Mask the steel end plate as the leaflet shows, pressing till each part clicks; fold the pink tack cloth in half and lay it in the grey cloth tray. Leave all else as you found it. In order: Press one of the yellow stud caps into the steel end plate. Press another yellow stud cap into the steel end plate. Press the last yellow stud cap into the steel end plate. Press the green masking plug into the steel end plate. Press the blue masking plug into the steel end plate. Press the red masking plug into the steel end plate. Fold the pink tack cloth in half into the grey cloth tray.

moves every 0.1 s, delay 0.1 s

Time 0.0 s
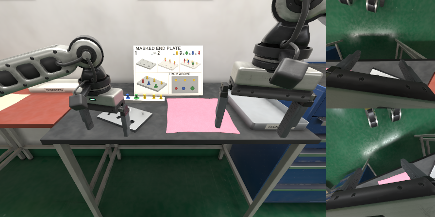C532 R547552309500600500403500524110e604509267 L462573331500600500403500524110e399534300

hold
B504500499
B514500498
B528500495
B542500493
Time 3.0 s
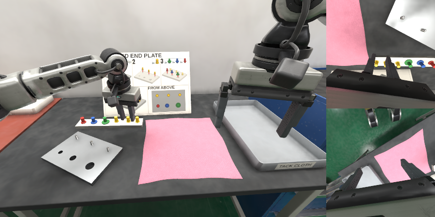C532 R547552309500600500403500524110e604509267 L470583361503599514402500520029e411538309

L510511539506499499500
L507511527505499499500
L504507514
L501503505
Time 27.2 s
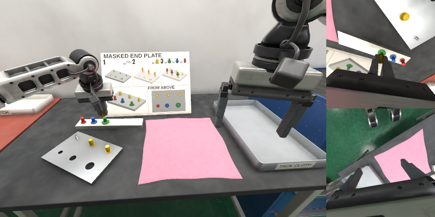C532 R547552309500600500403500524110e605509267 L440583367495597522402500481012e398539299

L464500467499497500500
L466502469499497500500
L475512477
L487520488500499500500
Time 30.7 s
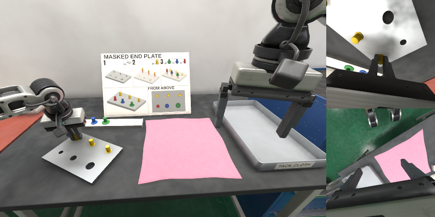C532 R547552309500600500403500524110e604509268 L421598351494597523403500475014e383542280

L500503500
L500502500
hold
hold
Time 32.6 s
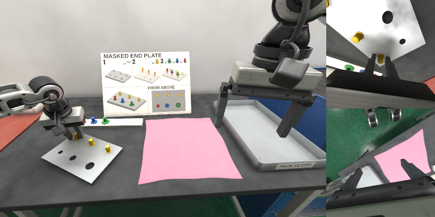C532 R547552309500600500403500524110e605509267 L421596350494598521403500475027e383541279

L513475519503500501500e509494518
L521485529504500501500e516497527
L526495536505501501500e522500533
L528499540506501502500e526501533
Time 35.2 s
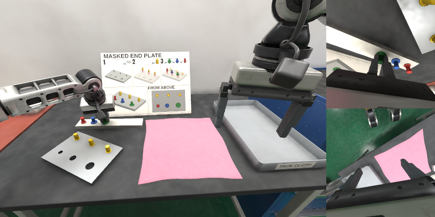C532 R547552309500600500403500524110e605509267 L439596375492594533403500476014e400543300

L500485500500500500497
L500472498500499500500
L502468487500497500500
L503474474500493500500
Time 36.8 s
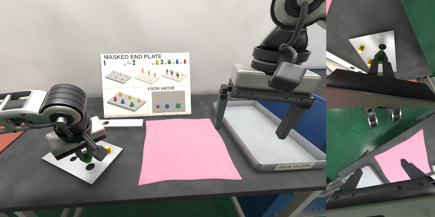C532 R547553309500600500403500524110e605509267 L446589321477594526425500434013e389541288

hold
hold
L500507500
L500514500
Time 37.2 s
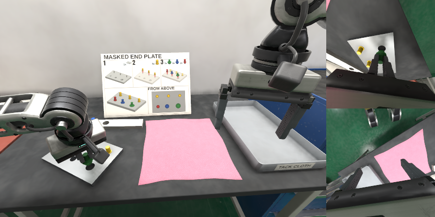C532 R547553309500600500403500524110e605509267 L446590321477594526425500434014e389541288

L499515500
L500512500
L500510500
L500510500
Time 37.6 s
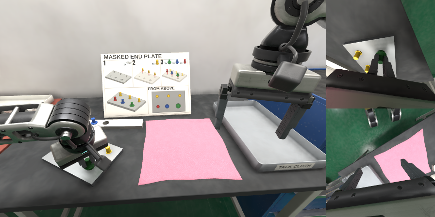C532 R547553309500600500403500524110e605509267 L446596321477594526425500434014e389543288

L499511500
L499512500
L499515501499500500507
L499517501
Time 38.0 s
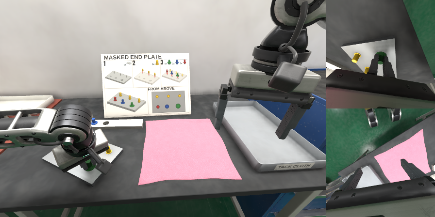C532 R547553309500600500403500524110e605509268 L446598321477593527425501434014e389544288

L498517501
L498516501
L499511501
L500505500
L500504500
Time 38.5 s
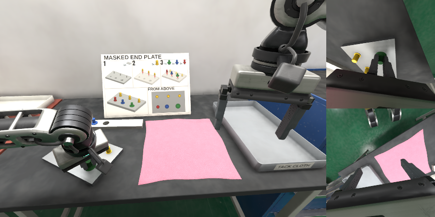C532 R547554309500600500403500524110e605509268 L446598321476593527425500433014e389544288

hold
hold
hold
L500501500
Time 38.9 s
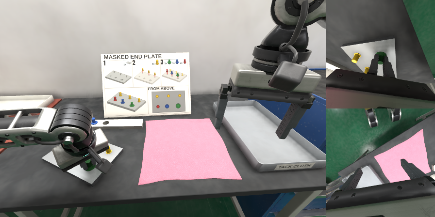C532 R547553309500600500403500524110e605509267 L446598321477594526425500433014e389544288

L500499500
hold
hold
L500499500500500500513
hold
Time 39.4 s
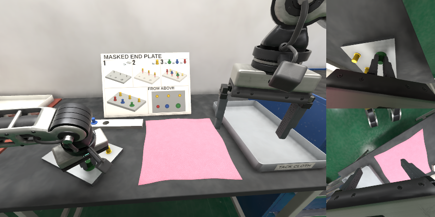C532 R547553309500600500403500524110e605509267 L446598321477594526425500433014e389544288

hold
hold
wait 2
L500486500
L499473502500501500500
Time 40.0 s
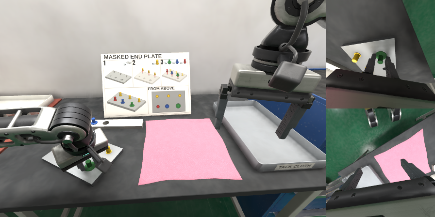C532 R547553309500600500403500524110e605509267 L446598321477594526425500433027e389544288

L495472515500503500500
L490479529500506500500
L486488540500508500500
L484496546500509500500
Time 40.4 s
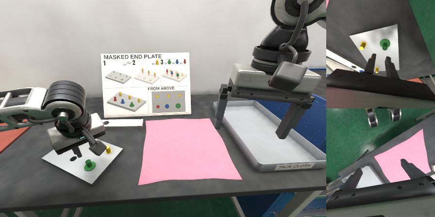C532 R547553309500600500403500524110e605509267 L444587327478594527422500437027e388541287

L484500549500510500500
L484501549500510500500
Re500500499 L483500549500510500500e506497508
L483500549501510500500
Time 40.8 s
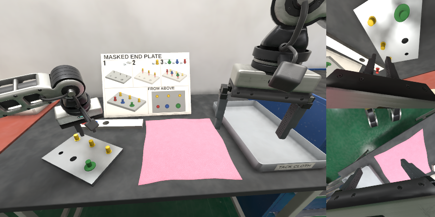C532 R547553309500600500403500524110e605509267 L437586347483594529414500449027e389541288

L484500549501510500500
L485502546501510500500
L487506538501508500500
L491510527501506501500
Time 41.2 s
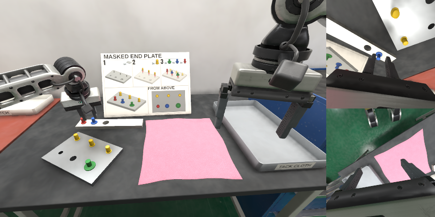C532 R547553309500600500403500524110e605509267 L430586368487594531408500462027e393540293

L496508514
L499503505
L500500501500500500500
L500500500
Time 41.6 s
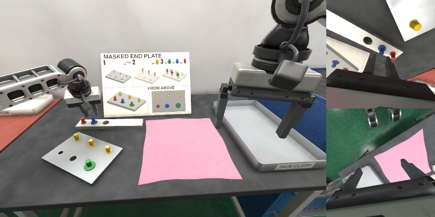C532 R547553309500600500403500524110e605509267 L427588375488594532406500467027e395541296

hold
L500502499500500500497
L500509499
L500516500500500500497
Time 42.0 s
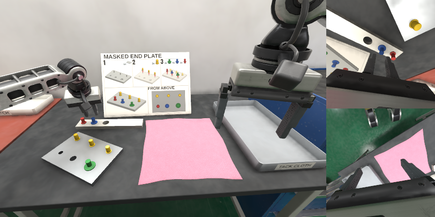C532 R547553309500600500403500524110e605509267 L427589375489594532406500467026e396541296

L500519500500500500497
L500518500
L500511500
hold
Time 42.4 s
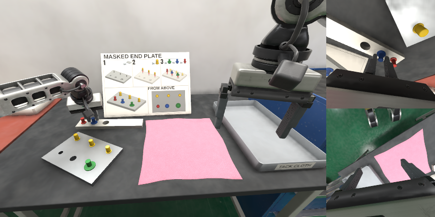C532 R547553309500600500403500524110e605509267 L427596375488594532406500467021e396543296

hold
L500500499500500500497
hold
L500500500500500500497
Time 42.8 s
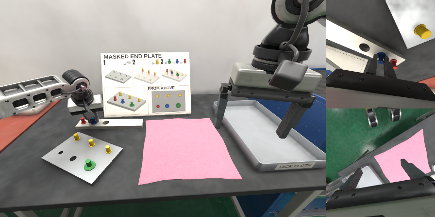C532 R547553309500600500403500524110e605509267 L427597375489594532406500467018e395543296

hold
L500500500500500500497
hold
L500500500
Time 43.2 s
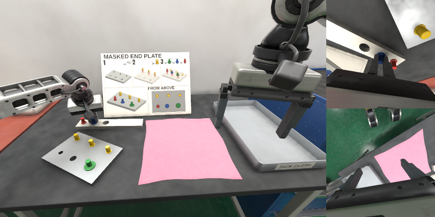C532 R547553309500600500403500524110e605509267 L427597375489594532406500467014e395543296

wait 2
L500485500
L500470498
L501467485500501500500
L501475469500502500500
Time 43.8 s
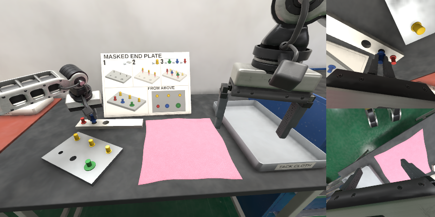C532 R547553309500600500403500524110e605509267 L427591375489594532406500467014e395542296

L502486456500503500500
L502496448500503500500
L502500445500504500500
L502501444499504499500
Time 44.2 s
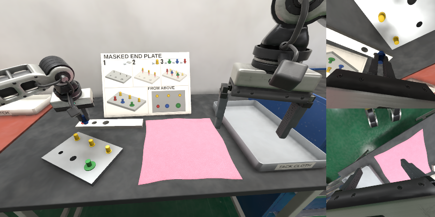C532 R547553309500600500403500524110e605509267 L428584358490594533404500471014e387540285

L503501444499504499500
L503503447499503500500
L502512461499502500500
L502520477
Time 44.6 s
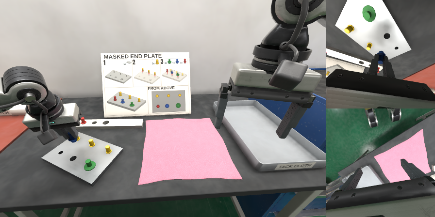C532 R547553309500600500403500524110e605509267 L429584334492594534403500476014e379539269

L501517489499501500500
hold
hold
hold
